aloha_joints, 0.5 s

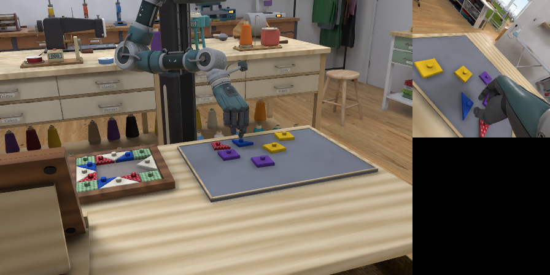R joints -20 18 1 117 0 -62 28, 393 -251 56, 1 0 -100, 96 -29 1, 8, tips 15 30 124, 15 63 125, 6 43 74, -10 40 66, -21 39 59. Torso joints 827. Base. Camera 1031 -1111 458, -62 70 -36, 76 66 -2
[-0.353, 0.308, 0.013, 2.044, 0.005, -1.076, 0.488, 0.08, 0.015, 0.030, 0.124, 0.015, 0.063, 0.125, 0.006, 0.043, 0.074, -0.010, 0.040, 0.066, -0.021, 0.039, 0.059, 0.827, 0.000, 0.000, 0.000]

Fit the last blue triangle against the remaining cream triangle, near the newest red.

[-0.341, 0.292, -0.019, 2.024, -0.009, -1.056, 0.481, 0.09, 0.015, 0.031, 0.124, 0.015, 0.062, 0.125, 0.006, 0.043, 0.074, -0.010, 0.040, 0.066, -0.021, 0.039, 0.059, 0.827, 0.000, 0.000, 0.000]
